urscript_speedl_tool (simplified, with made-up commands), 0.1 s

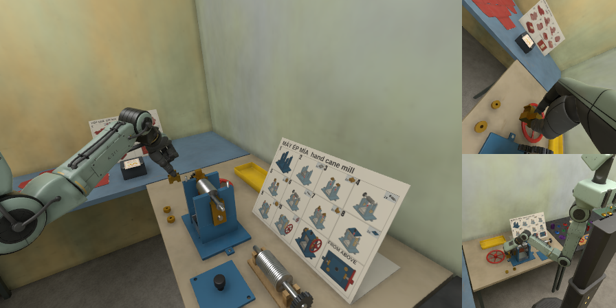R -253 364 767, 33 94 8, -27 1 96, 1, tips 19 42 149, 23 70 151, 8 55 76, -13 52 67. Base. Camera 553, -4 38 92, 99 10 0

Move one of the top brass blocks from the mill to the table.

speedl(in_tool([0.093, 0.026, 0.210, 0.04, 0.00, 0.12]), a=5)
rq_move(254)
set_thumb([0.000, 0.000, 0.000])
set_index([0.000, 0.000, 0.000])
set_middle([0.000, 0.000, 0.000])
set_ring([0.000, 0.000, 0.000])
set_base([0.000, 0.000, 0.00])
